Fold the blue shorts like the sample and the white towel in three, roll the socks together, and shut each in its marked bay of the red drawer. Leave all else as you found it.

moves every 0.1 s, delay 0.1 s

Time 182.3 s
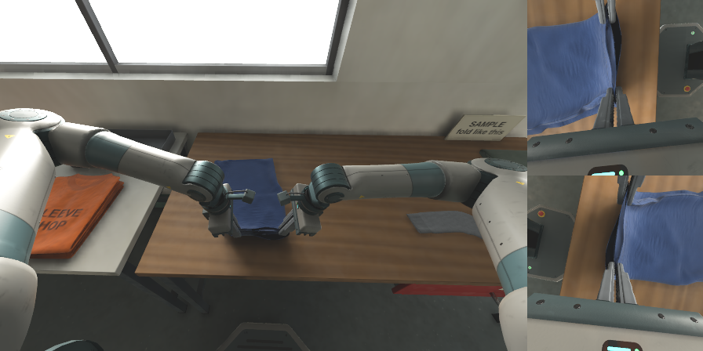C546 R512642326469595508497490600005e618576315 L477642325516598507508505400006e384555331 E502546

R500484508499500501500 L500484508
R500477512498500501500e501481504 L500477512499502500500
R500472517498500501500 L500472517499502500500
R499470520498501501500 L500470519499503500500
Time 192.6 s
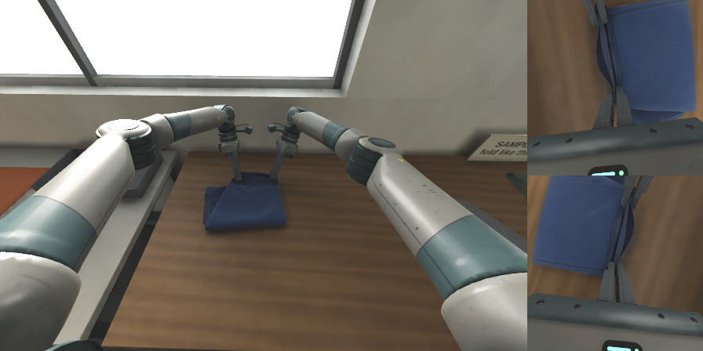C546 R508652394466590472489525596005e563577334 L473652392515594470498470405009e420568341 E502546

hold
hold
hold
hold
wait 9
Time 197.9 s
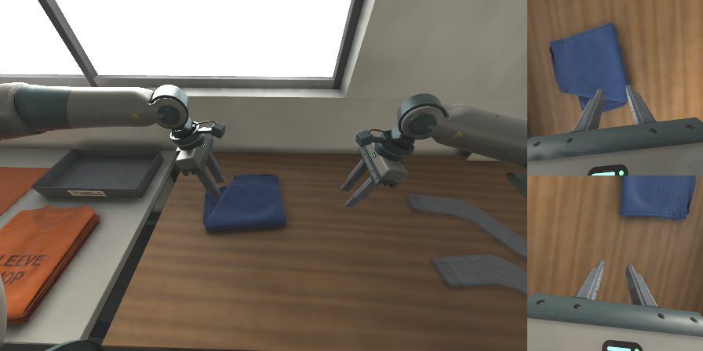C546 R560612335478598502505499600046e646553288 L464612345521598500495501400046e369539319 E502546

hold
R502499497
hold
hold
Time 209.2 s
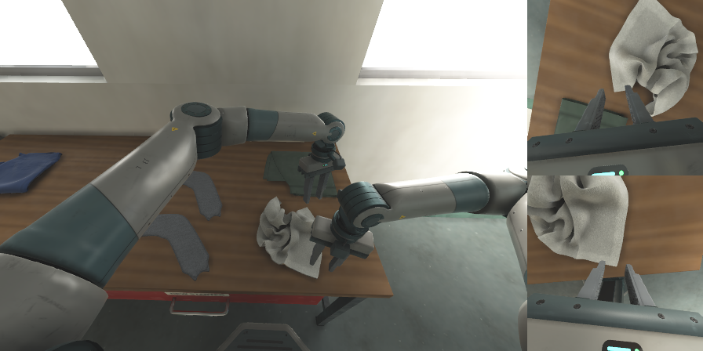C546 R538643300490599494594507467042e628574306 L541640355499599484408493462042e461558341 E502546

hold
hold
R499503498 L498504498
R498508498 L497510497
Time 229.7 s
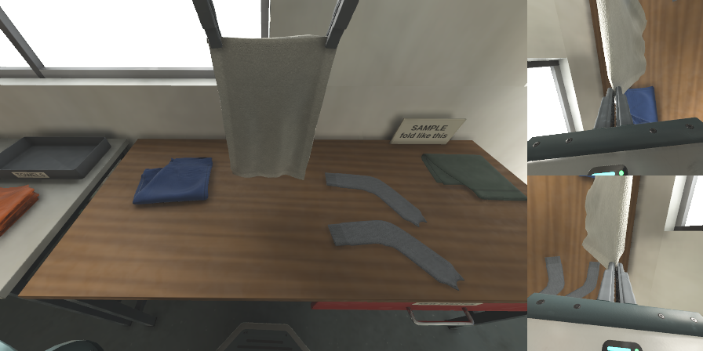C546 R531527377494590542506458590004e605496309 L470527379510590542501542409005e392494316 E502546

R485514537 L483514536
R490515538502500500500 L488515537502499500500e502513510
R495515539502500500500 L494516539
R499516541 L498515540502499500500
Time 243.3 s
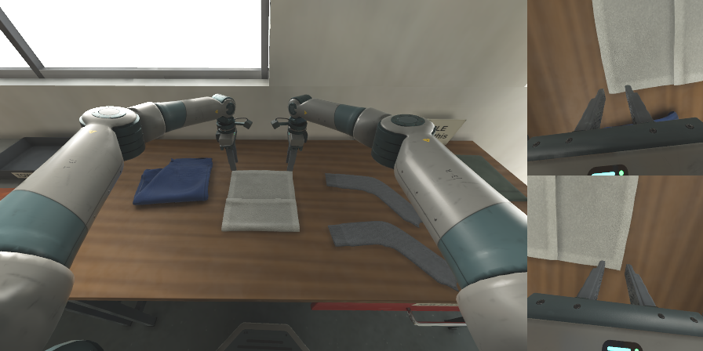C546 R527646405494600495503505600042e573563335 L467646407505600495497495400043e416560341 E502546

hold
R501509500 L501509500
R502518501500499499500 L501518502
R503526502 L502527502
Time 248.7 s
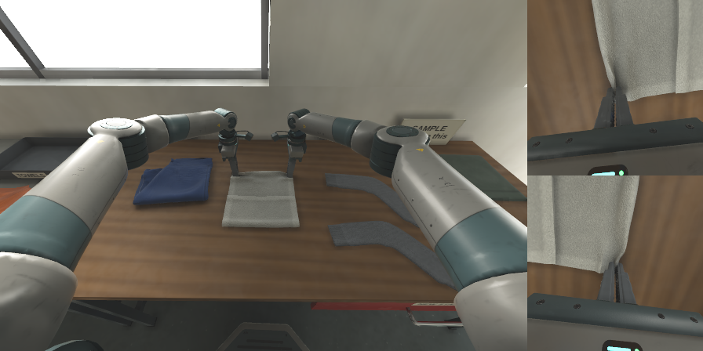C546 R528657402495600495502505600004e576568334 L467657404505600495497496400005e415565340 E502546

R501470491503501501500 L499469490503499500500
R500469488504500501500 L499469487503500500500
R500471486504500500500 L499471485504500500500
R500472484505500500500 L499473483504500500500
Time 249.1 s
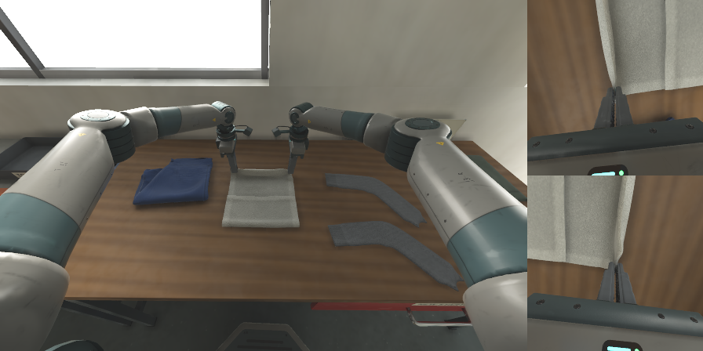C546 R528647399495600501503500600004e584561333 L467647401505600500497500400005e407559339 E502546

R500475481504501500500 L500475481504499500500
R501476478504501500500 L500476478504499500500
R501479476504500500500 L500479476504500500500
R500481474504500500500 L500481474504500500500
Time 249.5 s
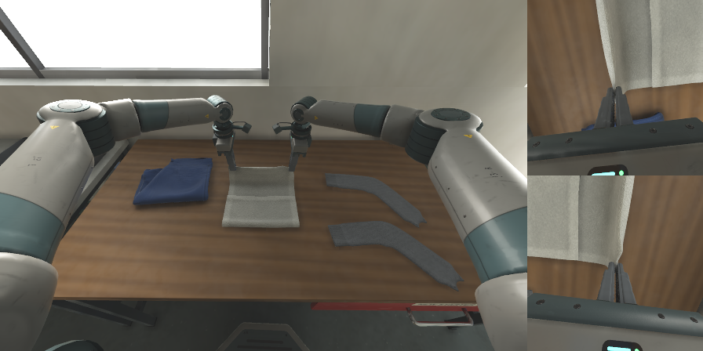C546 R528639393495600506503494600004e592556331 L467639394505600505498505400005e399553337 E502546

R500486473505500500500 L500485473505500500500
R500490471505501500500 L499490471505500500500
R500495470506500500500 L500495471506500500500e481491491
R500498470506500501500 L500499470507500500500
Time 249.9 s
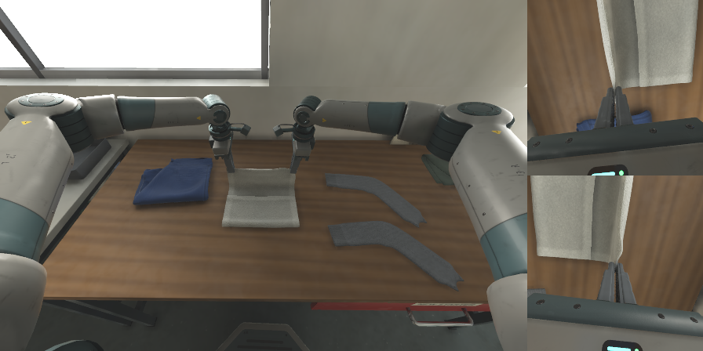C546 R528635385495599511504489599004e600552328 L467635387505599510498510401005e392549334 E502546

R499502470507500500500 L500502470507499500500
R500504470507501500500 L499504470507499499500
R499505470507501500500e512499494 L499504470507499499500
R500506470507501500500 L499506470507500500500
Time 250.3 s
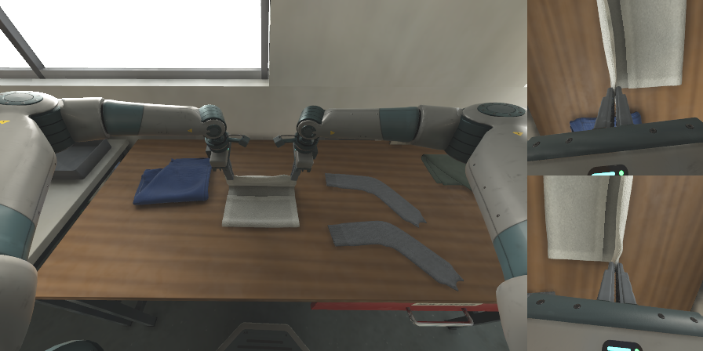C546 R527636375495598519504481598004e606552326 L466636377506598518499518402005e386548331 E502546

R500507471508500500500 L499507470508500500500
R501509471508500500500 L499509471508500500500
R500511472508500500500 L499511473508499500500
R500514473508500500500 L499514474508499500500
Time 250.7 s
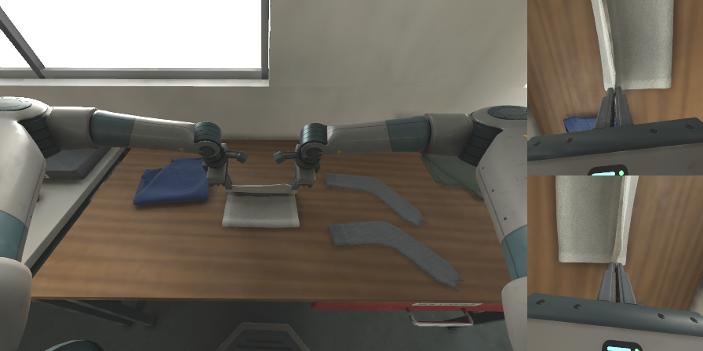C546 R527639366495596528504472596004e609554324 L466639368506596527499527404005e382551329 E502546

R501516474508501500500 L499516475508499500500
R501517476508501500500 L499517475508500500500
R501517476509501500500 L500517476509500500500
R501517477509500499500 L499517476509500500500
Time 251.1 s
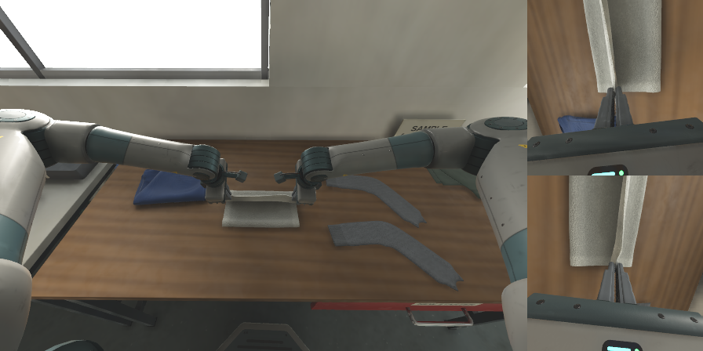C546 R527644358495593536505464593004e611560322 L465644360506593536500536407004e381557328 E502546

R500518476509500499500 L499517476509499500500e502521499
R500517477508501499500 L499517477508499500500e504522499
R500515480508501500500 L500514481508499500500
R500511485507501500500 L500512485507500501500
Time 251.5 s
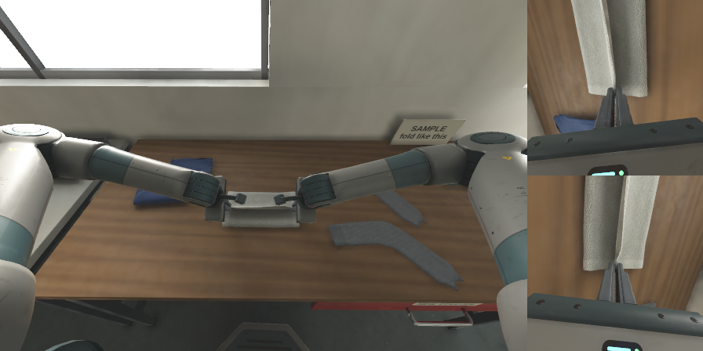C546 R527651351496589545505455589004e610568322 L465650352506589545500545411004e381565327 E502546

R501506491 L500507491
R501503495 L500503495
R500500498501500500500
R500500499
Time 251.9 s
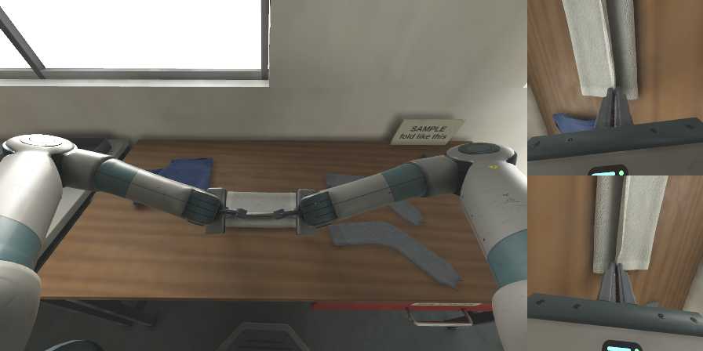C546 R527653348497587550506451587004e610571321 L465653350506587549500549413004e382568327 E502546

hold
hold
R501496497502500499500 L500496496503500500500
R501494494504500499500 L500494494505499499500
R501493494504500499500 L500494493
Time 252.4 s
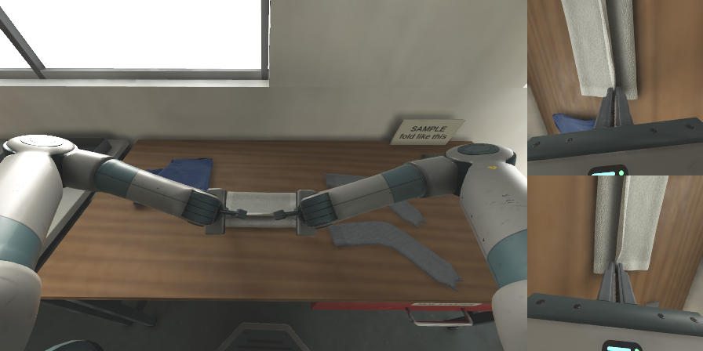C546 R527653347497586550505450586004e610572321 L465653349506586550500550413004e382569327 E502546

hold
hold
hold
hold
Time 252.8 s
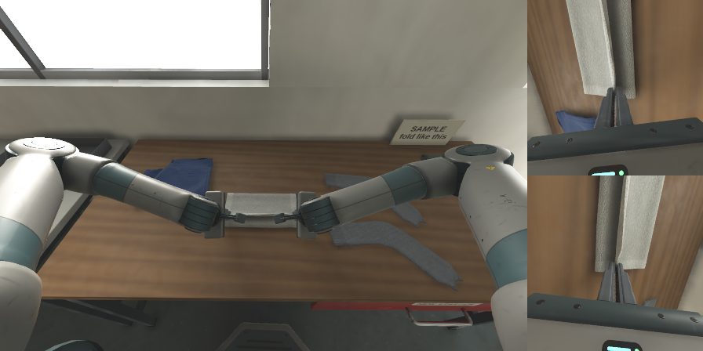C546 R527652346497585553505447585004e610572321 L465652348506585553501553415004e381570327 E502546

R500499499501500500524 L500499499501500501524
hold
L500499499
hold
R500500499
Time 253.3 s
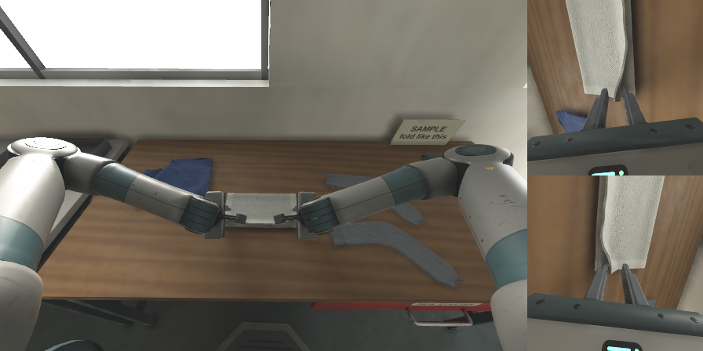C546 R527652346497584553505447585028e609572321 L465652348506585553501553415028e382570327 E502546

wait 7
R500499500
hold
hold
R500496494498500500500e499493502 L500496494498500500500
R500492488496500500500 L500493488496501500500
R499485481494500500500 L500485482494501500500
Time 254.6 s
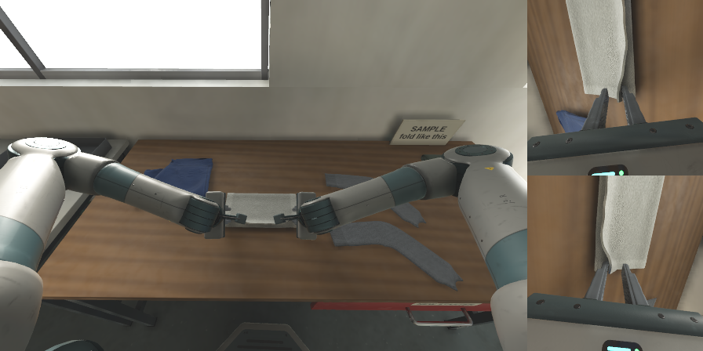C546 R527651345497585552505448585028e609571322 L465651346506585552501552414028e382569327 E502546

R499478479492500500500 L500478480492501500500
R500473482489500500500 L499473483489501500500e495469501
R501470487486499500500 L499471488486501500500
R504468492484499500500 L497469492483501500500
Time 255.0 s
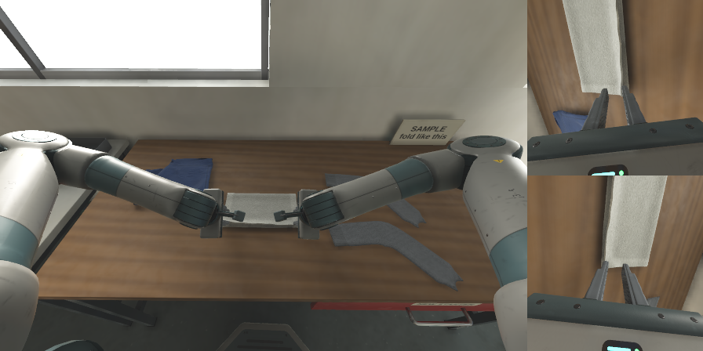C546 R527643340497591542505458591028e610563323 L465643341506591542499542409028e380561328 E502546

R506467495482499500500 L495467494482501500500
R507466496482499500500 L493465496482500500500
R507466497483499501500e511466494 L493465497484500500500e492477496
R506470497486499501500 L493470498486500500500e492472493
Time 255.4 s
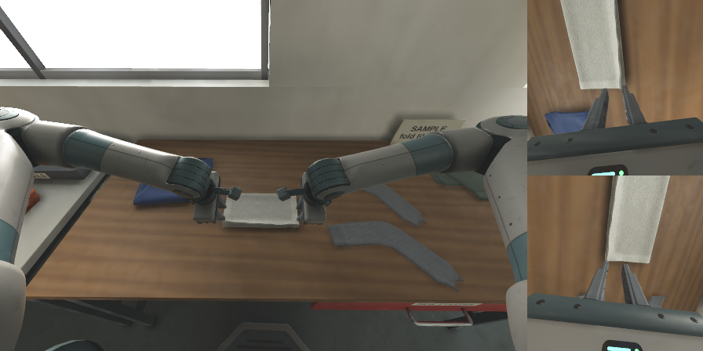C546 R529633338496597523504477597028e615552321 L463632340506597523499523403028e376549325 E502546

R505476498490500501500 L494477498490501500500
R503485499494500500500 L496485499494501500500
hold
hold
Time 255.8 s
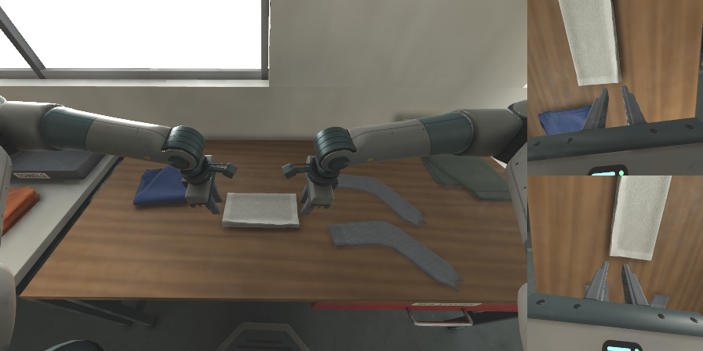C546 R530626338495599514504486599028e616546319 L461626340506599514498514401028e374543324 E502546

hold
hold
R509497496500500501518 L507500501500498500524
R520494493499500503500 L515501503499496500500
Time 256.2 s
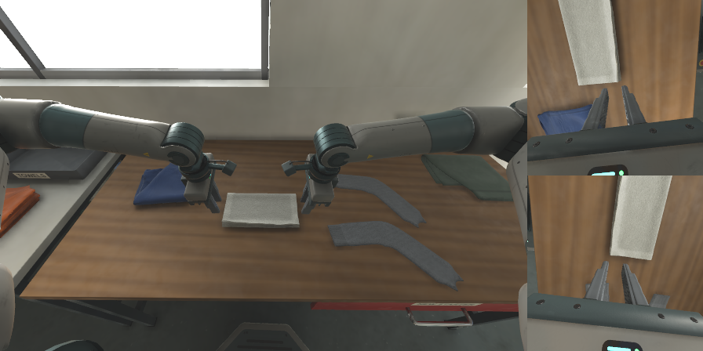C546 R530626338495599514503486599039e617546319 L461626340506599514498514401036e375542324 E502546

R535490489498500505500 L526503505499493501500
R546488487498500507500 L534504507499492501500
R553486484498500508500e561498443 L539504508499490501500
R555486483497500508500 L541504510499490501500
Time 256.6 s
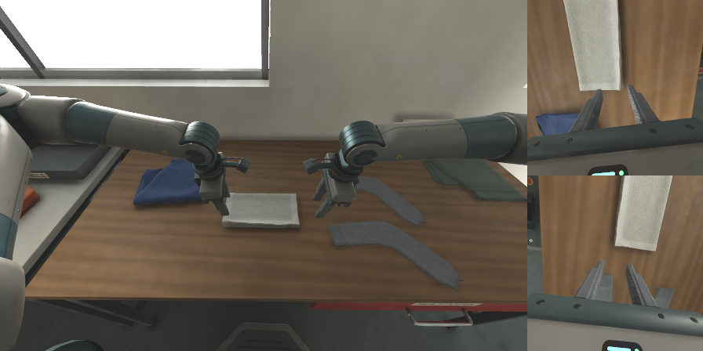C546 R543623334488599512504489599046e633546305 L471628342504599512507512401052e385544331 E502546

R555485483497500508500 L541504510498489501500
R554485483497500508500 L540504510498490501500
R554484483497500509500 L540504510499490500500e546503518
R555484483497500508500 L539504509499490500500
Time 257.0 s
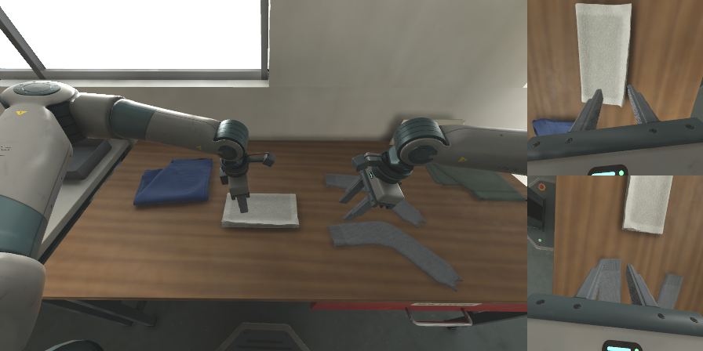C546 R561618328479597509505492600046e650547282 L484630346501599510518510402052e400545338 E502546

R555484483497500508500 L539504509499489500500
R554485483498500508500 L539505509499489501500
R554485483498500508500 L539505510499489501500
R554485483497500508500 L540504510499490501500
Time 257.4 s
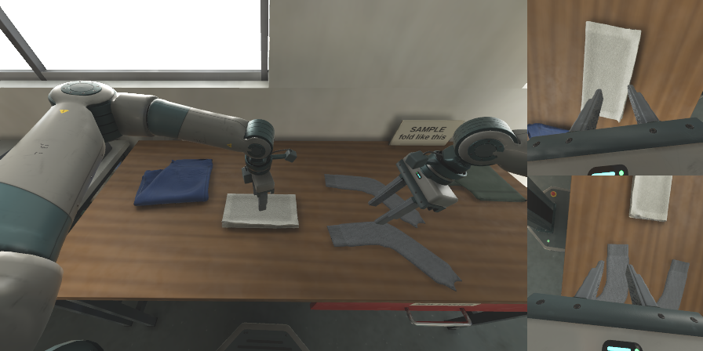C546 R580614323469595506506495600046e660549258 L498632349499600509530509405052e415548342 E502546

R554484483497499508500 L540504510499490500500
R552484484497499508500 L539504509499490500500
R545486486498500506500 L532504507499491500500
R535489489498500505500 L525502505499493500500
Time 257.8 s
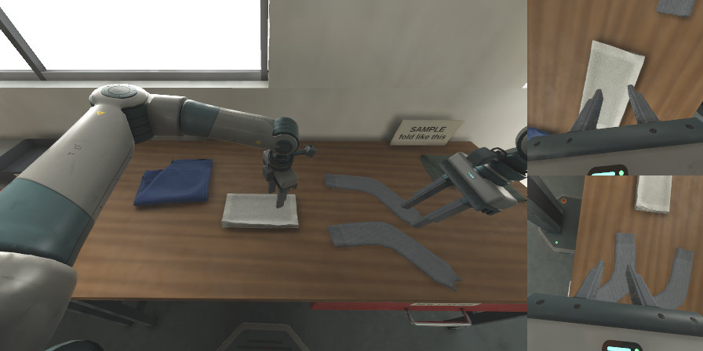C546 R599609317459591503506499600046e662550240 L512634352497600506542507410052e429550344 E502546

R520493492 L514501504
L506500502
hold
hold
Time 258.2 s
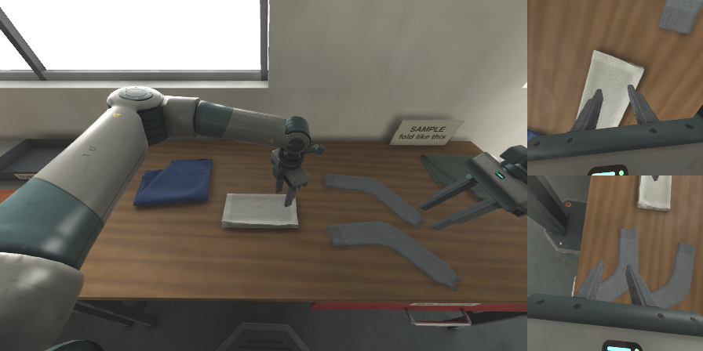C546 R602608316458591502505500600046e663551235 L515634353497600506544507411052e433551344 E502546

hold
R500499499
hold
hold
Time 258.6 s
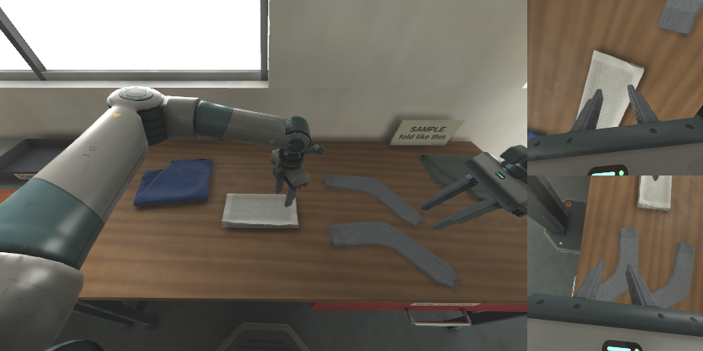C546 R603608316458591502505500600046e663551236 L515634353497600506544507411052e433551344 E502546

L498499499
hold
hold
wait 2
B500496500
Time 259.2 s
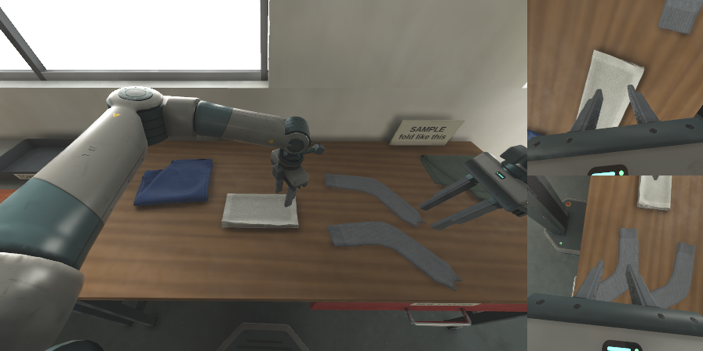C546 R603608316458591502505500600046e663551236 L514634353497600506544507411052e433551344 E502546

B499490500
B499481501
B499474501
L501499499 B499467501
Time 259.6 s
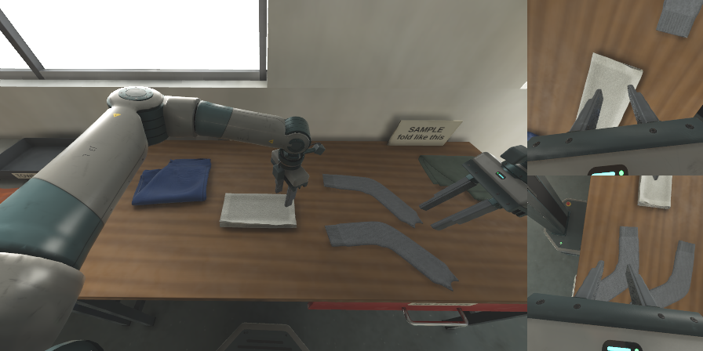C546 R603608316458591502505500600046e665551235 L515634353497600506544507411052e436551344 E502546

B498460501
B498454501
B497449501
B497445501
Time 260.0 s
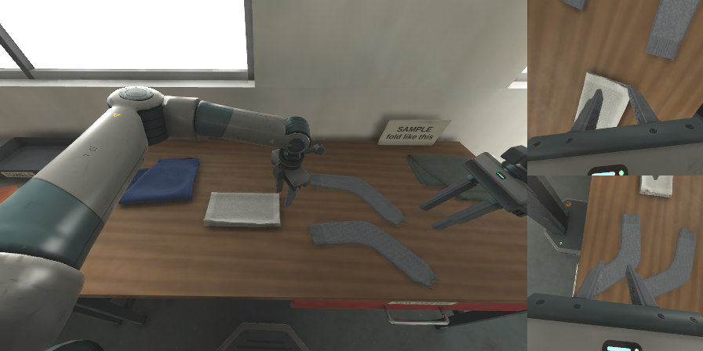C546 R603608316458591502505500600046e666551235 L515634353497600506544507411052e436551344 E502546

B497440502
B497437502
B497434502
B497433502
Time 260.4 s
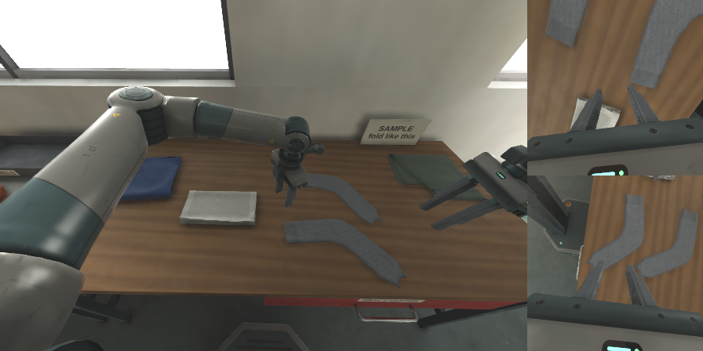C546 R603608316458591502505500600046e666551235 L515634353497600506544507411052e437551344 E502546

B497432502
B497432502
B497433502
B497436502
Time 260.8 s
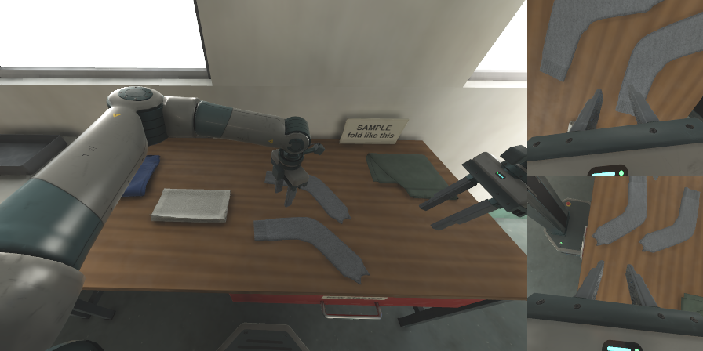C546 R603608316458591502505500600046e666551235 L514634353497600506544507411052e436551344 E502546

B497439502
B497442502
B497446501
B498452501
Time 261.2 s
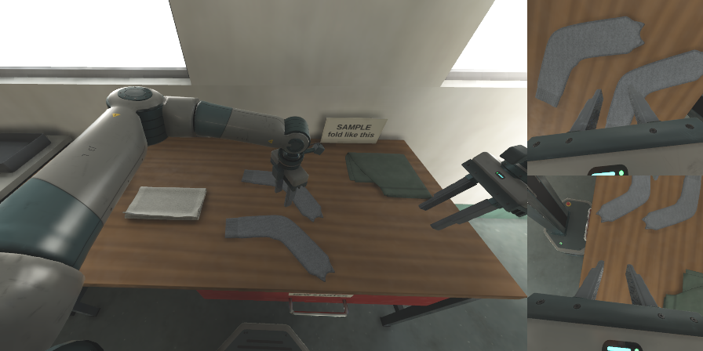C546 R602608316458591502505500600046e662551236 L514634353497600506544507411052e432551344 E502546

B498458501
B499464501
B499470501
B499478501
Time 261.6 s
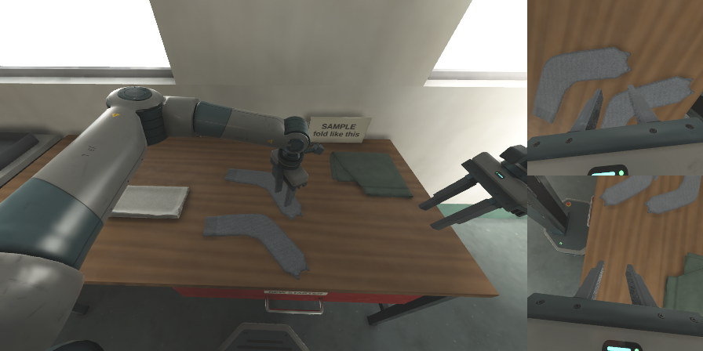C546 R602608316458591502505500600046e662551236 L514634353497600506544507411052e432551344 E502546

B499486501
B499494500
hold
hold
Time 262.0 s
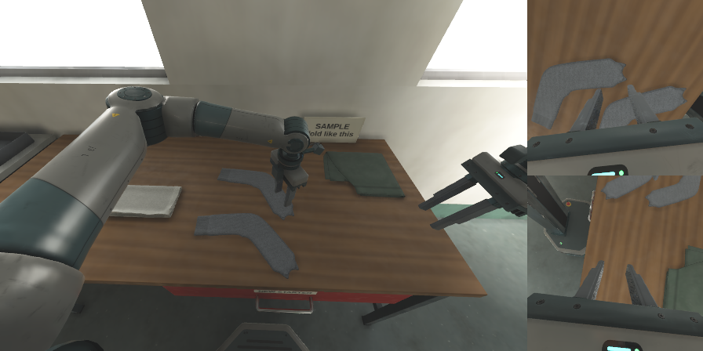C546 R602608316458591502505500600046e662551236 L514634353497600506544507411052e432551344 E502546

hold
hold
hold
hold
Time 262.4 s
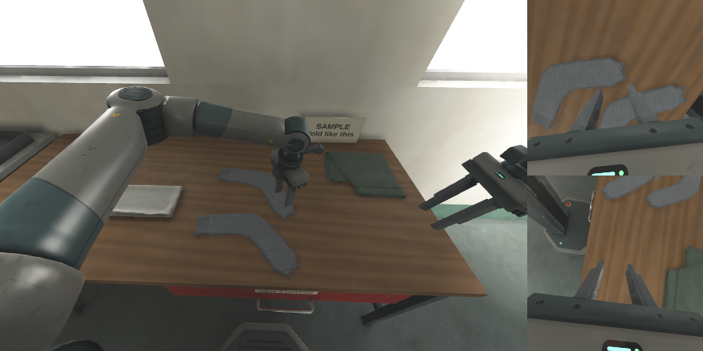C546 R603608316458591502505500600046e663551235 L514634353497600506544507411052e433551344 E502546

hold
hold
L503506501
L507514503
